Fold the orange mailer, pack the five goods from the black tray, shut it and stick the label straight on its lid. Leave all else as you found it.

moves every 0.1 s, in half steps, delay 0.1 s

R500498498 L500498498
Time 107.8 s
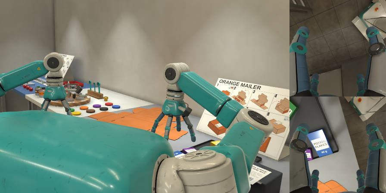C512 R529581465500600499408501539126t500427623i572500623m500572623r428500623e573557416 L418577491500600500592500461126t500573623i573500623m500427623r427500623e358556468

R498494498 L500494498
R498484498e498486500 L498484498e498490500
R498470498e498474496 L498472498e498476498
R500460498e499464494 L498462498e498464498
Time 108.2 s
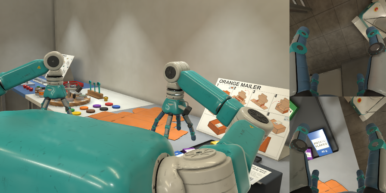C512 R529579465500600499408501539126t500427623i572500623m500572623r428500623e573556416 L418575491500600500592500461126t500573623i573500623m500427623r427500623e358555468

R500454498e496456496 L500454496e500458496
R500446498e496454496 L500446498e502454500
R498444498e494452497 L500442498e504454498
R498452498e496458498 L498452498e500458498
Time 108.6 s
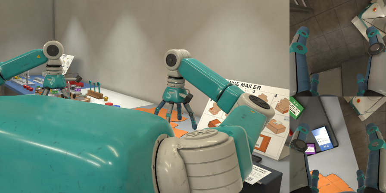C512 R529569464500600499408500539126t500427623i572500623m500572623r428500623e572547415 L418565491500600500592500461126t500573623i573500623m500427623r427500623e358546467

R498462498e496464496 L498462498e498466498
R500460498e496462496 L500460500e498464498
R500456498e498460496 L500456498e500458498
R500452498e496456498 L500452498e500456498
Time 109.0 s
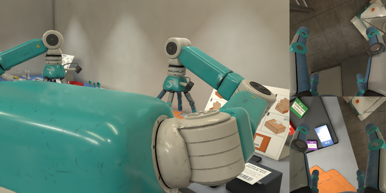C512 R529560464500600499408501539126t500427623i572500623m500572623r428500623e572538415 L418556491500600500592500461126t500573623i573500623m500427623r427500623e359537467

R498452500e496454498 L500452498e500456498
R498454500e498456498 L500454498e498456498
R500456498e498460498 L498456498e500458498
R500456498e498460498 L498458498e500460498
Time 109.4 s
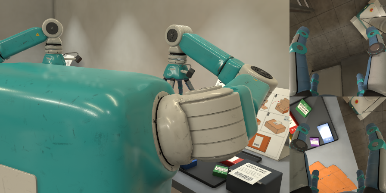C512 R529550465500600499408501539126t500427623i572500623m500572623r428500623e571528414 L418546491500600500592500461126t500573623i573500623m500427623r427500623e359527467

R498458498e498462498 L500458498e500462500
R498458498e500460498 L500458500e498460500
R500456498e500458498 L500456500e498456498
R500454498e500458498 L498454498e498458498
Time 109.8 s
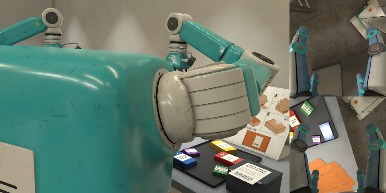C512 R529542465500600499408500539126t500427623i572500623m500572623r428500623e570519414 L418538491500600500592500461126t500573623i573500623m500427623r427500623e359518467

R500458498e500462498 L498456498e498460500
R498468498e502466498 L500468498e496466498
R498482498 L500482498e496478498
R500492498
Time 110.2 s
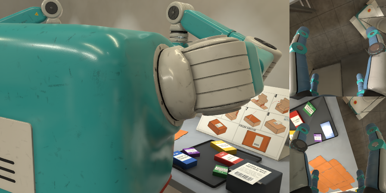C512 R529534464500600499408500539126t500427623i572500623m500572623r428500623e570511413 L418530491500600500592500461126t500573623i573500623m500427623r427500623e359510466

hold
hold
hold
hold
B500500501
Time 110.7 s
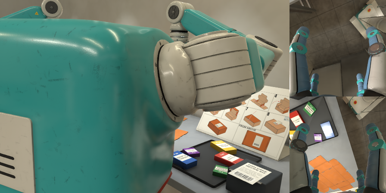C512 R529534465500600499408500539126t500427623i572500623m500572623r428500623e571510413 L418530491500600500592500461126t500573623i573500623m500427623r427500623e358509466

B501500506
B503500515
B504500527
R496496500 L496496498 B505501537
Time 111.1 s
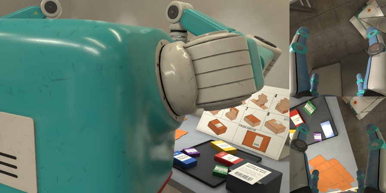C512 R528534466500600499407500538126t500427623i572500623m500572623r428500623e570510415 L417530490500600500593500463126t500573623i573500623m500427623r427500623e357509465

B507502544
B509504550
B510506556
R498498500 L498498500 B511507561
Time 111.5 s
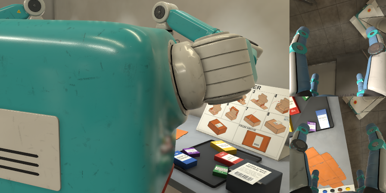C512 R516534476500600499403500525126t500427623i572500623m500572623r428500623e565509432 L402530485500600500597500475126t500573623i573500623m500427623r427500623e347509452

B511510560
B512513560
R500498500 B514515564
B515517563
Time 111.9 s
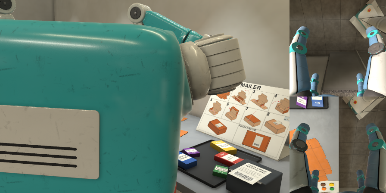C512 R493534490500600499400500503126t500427623i572500623m500572623r428500623e551509457 L381530473500600500600500498126t500573623i573500623m500427623r427500623e334509428

L498498500 B515519561
B514522559
B514525555
B513527552
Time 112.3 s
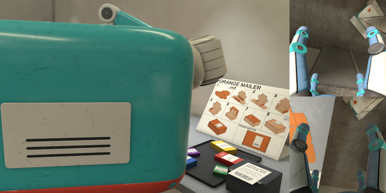C512 R466534500501600499402500478126t500427623i572500623m500572623r428500623e529509482 L360530456500600500597500522126t500573623i573500623m500427623r427500623e326509401

B512530548
B511532544
B509534537
B507537529
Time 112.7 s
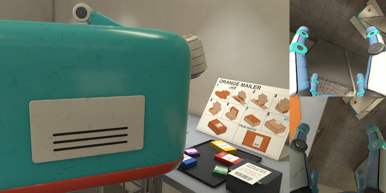C512 R441534504501600500409501458126t500427623i572500623m500572623r428500623e506509500 L347530439500600500591500542126t500573623i573500623m500427623r427500623e325509378

B506539521
B504540513
B502542504
B499543494
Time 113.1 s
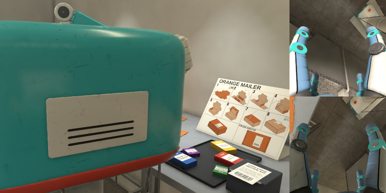C512 R424534504501600500415501447126t500427623i572500623m500572623r428500623e490509509 L340530428500600500584500554126t500573623i573500623m500427623r427500623e327509364

R504496496 L502496498 B498544485
B501543491
B510543496
B521543486
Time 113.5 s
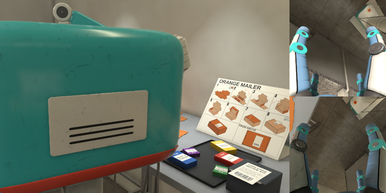C512 R423534505500600500416500446126t500427623i572500623m500572623r428500623e488509511 L339529428500600500584500555126t500573623i573500623m500427623r427500623e326509364

B530542481
B538541479
B545540478
B552539477
